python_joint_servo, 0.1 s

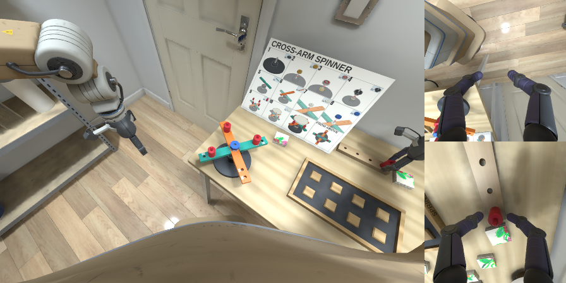R joints 90 71 -123 54 -61 19 133, 297 -666 41, 0 0 -100, 56 -83 0, 43, tips 0 -30 146, 0 29 146. L joints 105 27 -113 105 -71 8 26, 380 218 131, 0 0 -100, 77 64 0, 46, tips 0 31 146, 0 -31 147. Torso joints 530. Base. Camera 89 -7 585, 54 -3 -84, -6 -100 0
right.servo_j([1.564, 1.238, -2.140, 0.936, -1.069, 0.327, 2.328])
right.gripper.move(0.043)
right.move_thumb(0.000, -0.030, 0.146)
right.move_index(0.000, 0.029, 0.146)
left.servo_j([1.829, 0.478, -1.970, 1.836, -1.241, 0.136, 0.461])
left.gripper.move(0.046)
left.move_thumb(0.000, 0.031, 0.146)
left.move_index(0.000, -0.031, 0.147)
torso.move(0.530)
base.move(0.000, 0.000, 0.000)

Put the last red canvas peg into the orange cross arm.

right.servo_j([1.565, 1.239, -2.139, 0.937, -1.069, 0.326, 2.328])
right.gripper.move(0.034)
right.move_thumb(0.000, -0.025, 0.146)
right.move_index(0.000, 0.024, 0.146)
left.gripper.move(0.047)
left.move_index(0.000, -0.032, 0.147)
